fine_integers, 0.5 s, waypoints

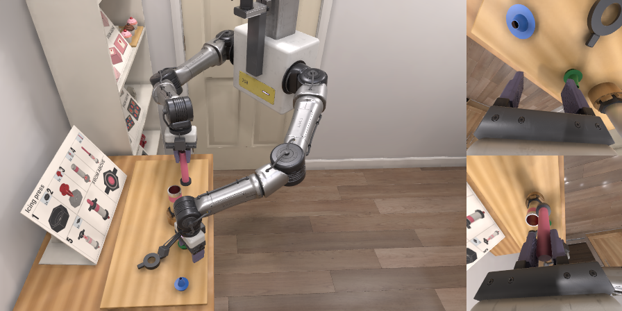R 547 137 287, 6 8 -100, -77 63 0, 23. L 662 320 88, 0 0 -100, -6 -100 0, 68. Base. Camera 991 884 1031, -50 -57 -65, -76 65 1
54729,13679,28672,-13062,27597,700,2324,66211,32041,8815,-31366,877,-46,6765,0,0,0

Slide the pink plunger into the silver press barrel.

59430,13547,29212,-12215,27936,619,1940,66213,32029,8828,-31371,879,-44,6765,-9,3,3
